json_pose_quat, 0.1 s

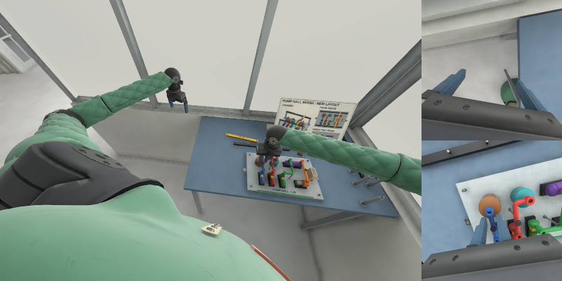R 613 -5 86, 0 -1 -100, 39 -92 1, 21. L 658 589 169, 0 0 -100, 0 -100 0, 110. Base. Camera 129 43 753, 54 31 -78, 50 -86 0
{"right": {"position": [0.613, -0.005, 0.086], "rotation": [0.003, 0.980, 0.200, 0.001], "gripper": 0.021}, "left": {"position": [0.658, 0.589, 0.169], "rotation": [0.001, 1.000, -0.001, -0.001], "gripper": 0.110}, "base": [0.000, 0.000, 0.000]}

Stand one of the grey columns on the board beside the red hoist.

{"right": {"position": [0.624, -0.026, 0.114], "rotation": [0.000, 0.979, 0.205, -0.001]}, "left": {"position": [0.658, 0.590, 0.169], "rotation": [0.001, 1.000, -0.001, -0.002]}}
